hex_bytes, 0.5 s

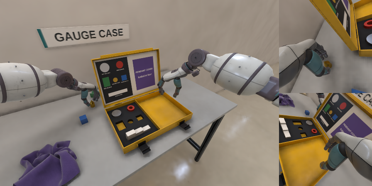R 176 410 591, 1 100 0, -90 1 43, 55, tips 22 20 153, 30 96 154, 6 96 154. L -320 498 623, 1 100 -1, -44 -1 -90, 42, tips 22 -28 153, 33 -91 154, 9 -90 154. Base. Head 0 35. Camera 542, 0 57 82, 100 0 0

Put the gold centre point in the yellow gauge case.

80080080080080080088E8008008008008008008008008008018008457F2805803A5F7FF8448108008028068007FC808800800800800800
